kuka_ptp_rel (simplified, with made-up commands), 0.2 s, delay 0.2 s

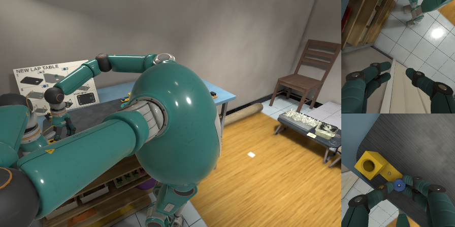R joints 101 29 -86 84 90 -73 172, 488 35 888, 7 6 -100, -10 -99 -7, 13, tips 0 -15 145, 12 15 146, -12 14 145. L joints 78 104 -53 136 -72 85 -146, 307 316 1016, 0 -1 -100, -94 34 -1, 27, tips 0 23 145, 12 -21 147, -12 -21 147. Torso joints 466. Base. Camera -116 626 1466, 13 -83 -54, -99 -15 -1

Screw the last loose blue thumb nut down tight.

R: PTP_REL {A1 0.28, A2 -0.09, A3 -0.87, A4 -0.40, A5 1.00, A6 0.85, A7 -3.15}
R: GRIP(15.7)
R: SET_thumb({thumb_x 0.0, thumb_y -5.8, thumb_z 1.4})
R: SET_index({index_x 0.0, index_y 5.6, index_z 1.1})
R: SET_middle({middle_x 0.0, middle_y 5.6, middle_z 0.7})
L: PTP_REL {A1 -0.34, A2 -0.27, A3 -0.30, A4 -0.14, A5 -0.31, A6 -0.14, A7 -0.06}
SET_torso({t1 1.3})
